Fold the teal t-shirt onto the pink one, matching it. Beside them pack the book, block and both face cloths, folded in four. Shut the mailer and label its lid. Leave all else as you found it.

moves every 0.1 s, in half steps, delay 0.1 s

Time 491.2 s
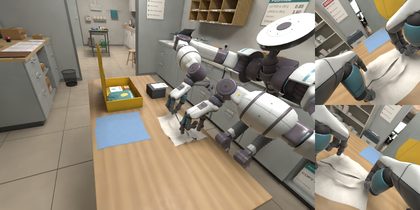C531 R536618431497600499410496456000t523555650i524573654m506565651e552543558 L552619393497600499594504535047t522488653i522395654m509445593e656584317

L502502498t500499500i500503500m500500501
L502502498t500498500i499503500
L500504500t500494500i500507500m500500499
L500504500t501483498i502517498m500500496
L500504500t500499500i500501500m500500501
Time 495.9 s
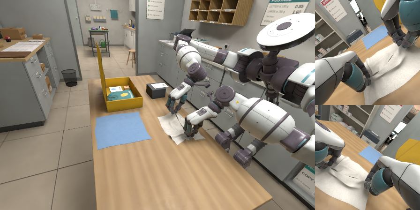C531 R536618431497600499410496456000t523555650i524573654m506565651e552543558 L554627393497600499594504535000t522450651i525431653m509446581e658589317

hold
Lm500499499
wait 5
L500502500
L500496500e500492498
L498488498e498486498
L498484498
L498482498
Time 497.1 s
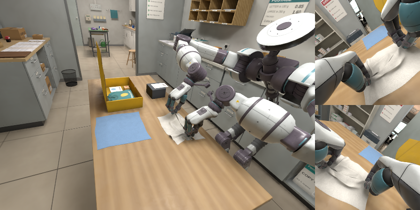C531 R536618431497600499410496456000t523555650i524573654m506565651e552543558 L554626393497600499594504535000t521450651i525431653m509444579e658587317

L498480500
L496480500
L496482498
L498482498
L498482500
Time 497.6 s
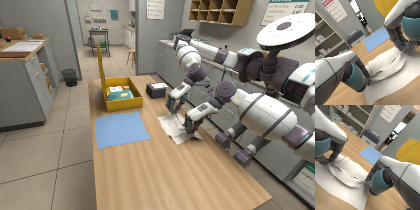C531 R536618431497600499410496456000t523555650i524573654m506565651e552543558 L553621393497600499594503535000t521450651i525431653m509444579e657585317

L498482500
L498488500
hold
hold
hold
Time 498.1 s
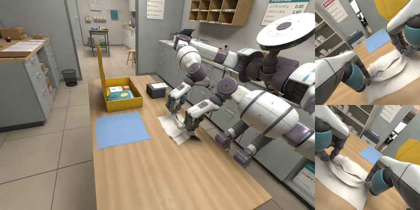C531 R536618431497600499410496456000t523555650i524573654m506565651e552543558 L553617393497600499594504535000t521450651i525431653m509444579e656584317

hold
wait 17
R500474500500500502500 L500474498500500502500
R498450500498500504500 L498450498498500504500e496474498
R496440500498500504500 L496440498498500504500e494468498
R494448500498500504500 L494446498498500504500e494474498
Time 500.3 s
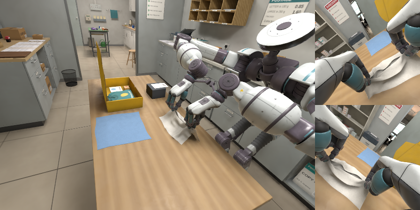C531 R535611431495600498410494456000t523555650i524573654m506565651e553541559 L552611392495600498594506534000t521450651i525431653m509444579e656582317

R490458497498500504500 L492460496498500504500e496482498
R488472495498500504500 L488470493498500504500
R486480495498500508500 L486480491498500508500
R486486495495500512500 L486486491495500514500
R482490493493500514500 L482490491495500516500
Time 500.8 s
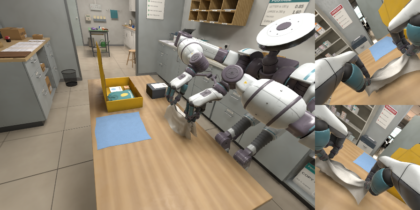C531 R532602430489599495411488456000t523555650i524573654m506565651e554537560 L549602390489599496593512534000t521450651i525431653m509444579e654577317

R477492489491500514500e500502502 L477492489495500514500
R469494486493500514500e498502498 L469496484495500514500
R463494486493500514500e496508494 L465496484493500516500
R459496484493500516500e494512492 L461496482493500516500
R455496481493500516500e494510492 L457494480495500516500
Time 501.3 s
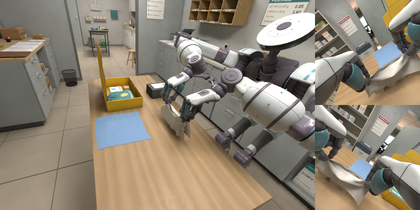C531 R524599426477597489413474457000t523555650i524573654m506565651e554538560 L541599387476597491591526533000t521450651i525431653m509444579e655578317

R453500481493500514500e494512492 L451498477495500516500
R449498479491500514500e495514490 L447498477495500516500
R443498477491500516500e493516486 L443498475495500516500e492508506
R445500477493500514500 L447500477495500514500e494506506
R467500484495500510500 L467500484495500510500t505470486
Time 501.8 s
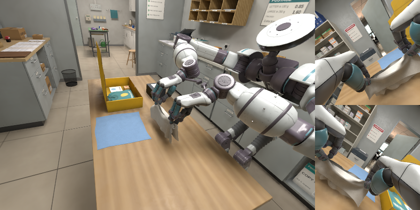C531 R509599420464592483418460459000t523555650i524573654m506564651e552541556 L526599380463592486586539532000t521450651i525431653m509444579e653581318

R490502495
Li506531485
Rt502527486i505473489
Lt505469486
Rt501527486i499473488 Li506531484
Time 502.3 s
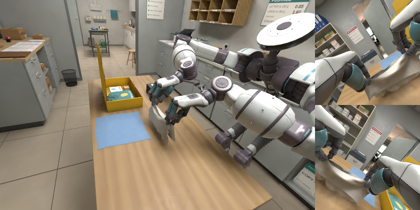C531 R506598419462591482419457460000t526556650i536571655m506564651e551542555 L524599379460591485585542531000t521450651i525431653m509444579e653582318

R498502500i490479491m501494498 Lt505468485
Li506532484
Ri491479490
Ri495475488
Lt505468485
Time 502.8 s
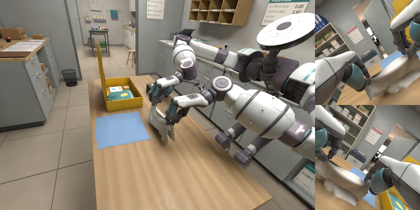C531 R506599419462591482419458460000t523558649i527572655m506564651e551542555 L523599379460591485585542531000t521450651i525431654m509444579e653582318

Rt503526487
Rm500493497
Li506533483
hold
Ri501472488 Lt505468484
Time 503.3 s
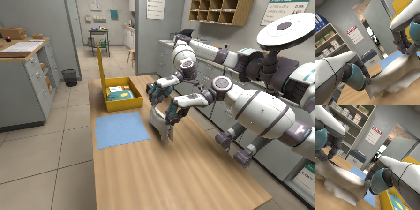C531 R506599419462591482419458460000t524557650i528573655m506564652e551542555 L523599379460591485585542531000t521449652i525431654m509444579e653582318

hold
hold
hold
hold
hold
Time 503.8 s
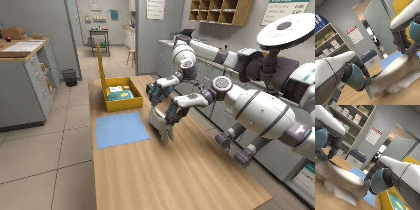C531 R506599419462591482419458460000t524557650i529573655m506564652e551542555 L523599379460591485585542531000t521449651i525431654m509444579e653582318

hold
hold
hold
hold
hold
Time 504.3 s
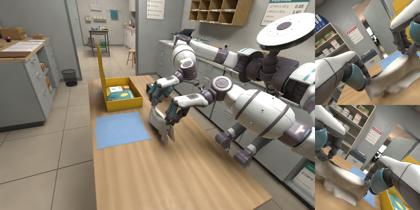C531 R506599419462591482419458460000t524557650i529573655m506564652e551542555 L523599379460591485585542531000t521449651i525431654m509444579e653582318

hold
hold
hold
hold
hold
hold
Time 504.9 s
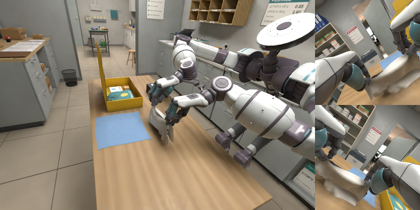C531 R506599419462591482419458460000t524557650i529573655m506564652e551542555 L523599379460591485585542531000t521449651i525431654m509444579e653582318

hold
hold
hold
hold
hold
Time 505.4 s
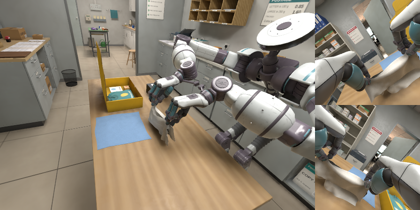C531 R506599419462591482419458460000t524557650i529573655m506564652e551542555 L523599379460591485585542531000t521449651i525432654m509444579e653582318

hold
Lt505468485
hold
hold
hold
